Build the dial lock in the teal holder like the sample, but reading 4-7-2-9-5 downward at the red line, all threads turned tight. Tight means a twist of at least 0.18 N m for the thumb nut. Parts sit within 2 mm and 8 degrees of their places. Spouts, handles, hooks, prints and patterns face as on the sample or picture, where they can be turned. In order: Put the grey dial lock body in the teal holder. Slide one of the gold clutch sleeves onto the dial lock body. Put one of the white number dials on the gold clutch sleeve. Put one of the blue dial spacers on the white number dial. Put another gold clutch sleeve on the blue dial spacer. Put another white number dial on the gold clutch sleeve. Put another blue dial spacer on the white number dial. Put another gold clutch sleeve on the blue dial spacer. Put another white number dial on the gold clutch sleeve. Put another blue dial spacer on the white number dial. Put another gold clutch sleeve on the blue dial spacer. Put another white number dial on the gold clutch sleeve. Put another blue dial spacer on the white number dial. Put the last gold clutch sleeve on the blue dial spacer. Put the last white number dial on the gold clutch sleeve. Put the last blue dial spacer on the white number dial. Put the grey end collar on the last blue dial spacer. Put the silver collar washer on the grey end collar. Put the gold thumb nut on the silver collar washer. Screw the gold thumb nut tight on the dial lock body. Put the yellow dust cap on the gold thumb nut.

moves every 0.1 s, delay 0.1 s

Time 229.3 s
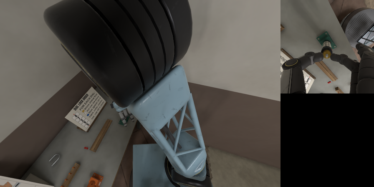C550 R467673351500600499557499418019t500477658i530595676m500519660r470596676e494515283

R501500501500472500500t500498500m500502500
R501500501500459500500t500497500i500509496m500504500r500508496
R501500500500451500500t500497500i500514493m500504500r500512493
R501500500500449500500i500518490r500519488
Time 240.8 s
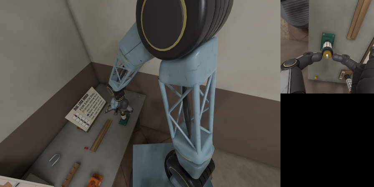C550 R467674352501600500401501513027t500474658i530624657m500524660r470623659e516512304

R500500500500451501500
R500500499500451500500e508501507
R500500499500451500500
R500500499500451500500
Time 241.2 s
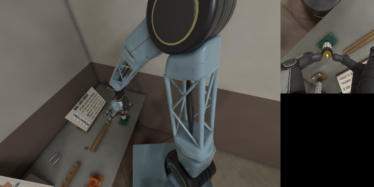C550 R467674352501600500417500445027t500474658i530624657m500524660r470623659e521513308

R501499500500452500500
R500500500499451500500
R500500499499451500500
R501500500500450500500
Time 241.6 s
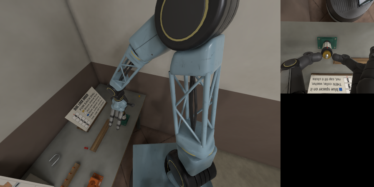C550 R467674352501600500473500404027t500474658i530624657m500524660r470623659e525513312

R501500500500450500500
R501500500500457500500
R501500500500467501500
R500500499500481501500
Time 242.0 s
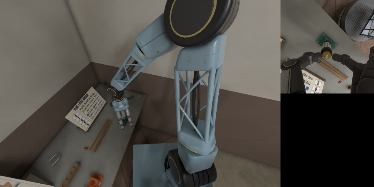C550 R467674352501600500541499409027t500474658i530624657m500524660r470623659e531515317

R500500499500492500500
hold
hold
Rt500501500m500499500
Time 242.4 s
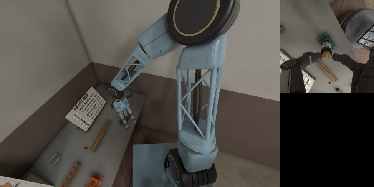C550 R467674352501600500556500417027t500474658i530624657m500524660r470623659e532515319

Rt500505500m500495500
hold
Rt500505500m500495500
Rt500499500m500494500
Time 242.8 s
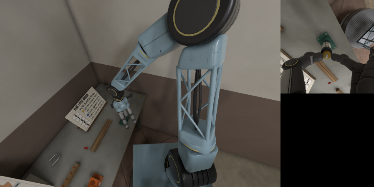C550 R467674352501600500556500417020t500477658i530624657m500520660r470623659e532515319

Rm500498500
Rt500503498i500498502m500493496r500500499
Rt500507496i500493506m500491494r500497502
R500500500500501500500t500504498m500494497r500496503
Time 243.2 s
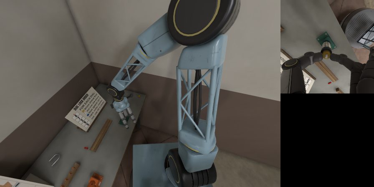C550 R467674352501600500556500417018t500476658i530624658m500517660r470621660e532515319

R500500500500511500500t500506497i500493506m500492496
R500500500500523500500t500507497i500494505m500491496r500501499
R499500500500536500500
R499500500500545500500t500508497i500498501m500490495r500503498
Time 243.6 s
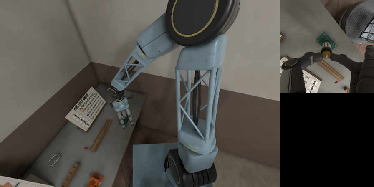C550 R467674352501600500537500407018t500477658i530616665m500517660r470614666e531515318

R499500500500549500500t500508496m500488494r500503498
R499500500500550500500i500499500r500502498
R499500500500550500500t500509496i500495503m500487494
R499500500500551500500t500509495i500493504m500486493r500499500
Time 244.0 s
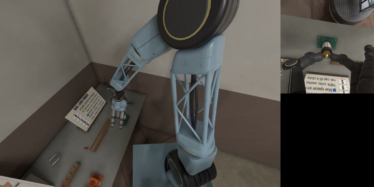C550 R467674352501600500468500405018t500477658i530613666m500517660r470615665e526513313

R500500501500551500500t500510495i500493504r500495503
R500500501500550500500i500495503m500485492r500493505
R500500501500550500500t500511494i500496502m500484491r500492505
R499500501500550500500i500497502m500483491r500493504
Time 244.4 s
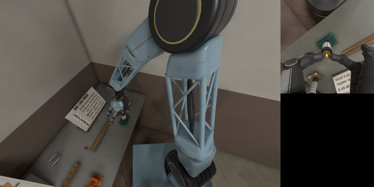C550 R467674352500600500413500451018t500477658i530606670m500517660r470610668e521513309

R500500501500550499500t500512494i500497502
R500500501500550499500i500497502m500482490r500495503
R500500500500550500500t500513493i500496502m500481489r500496502
R500500501500551500500i500496502r500495503
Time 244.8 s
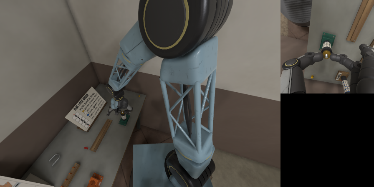C550 R467674352501600500402501521017t500477658i530603672m500517660r470603672e517512305

R501500501500551500500i500496502m500480488r500495502
R500500501500550500500t500514492i500496502m500479488r500496502e487500488
R501500500500550500500i500496502r500496502
R500500500500550500500
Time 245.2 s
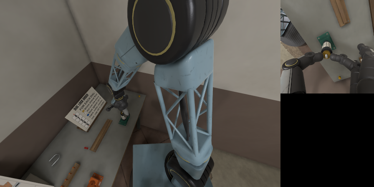C550 R467674353501600499442501581017t500477658i530598674m500517660r470598675e512512301

R501500500501550500500i500497501r500497501
R501500500501550500500i500498501m500480488
R501500500500547500500
R501500500500537500500
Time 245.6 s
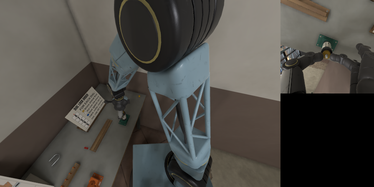C550 R467674353500600500510500599017t500477658i530595676m500517660r470594676e508512296

R500500500500526500500
R500500500500520500500
R500500500500519500500
R500500499500518499500
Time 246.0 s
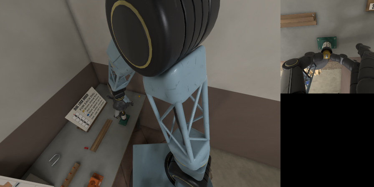C550 R467674353500600499547501588017t500477659i530595676m500517660r470594676e506513294

R500500500500519499500
R500500500500519500500t500513492m500481489
R501500500500519500500
R500500499500519500500
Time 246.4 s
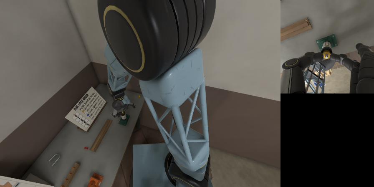C550 R467674352501600499569500572017t500477659i530595676m500517660r470594676e504513292

R500500500500519500500
R500500500500519500500
R500500500500519500500
R500500500500519500500
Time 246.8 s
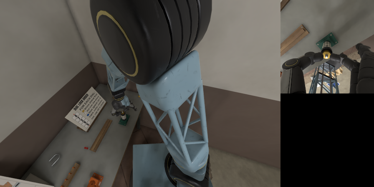C550 R467674352501600499586500551017t500477659i530595676m500517660r470594676e502513291

R501500500500519500500
R500500499500519500500
R500500499500520500500
R500500500500519500500
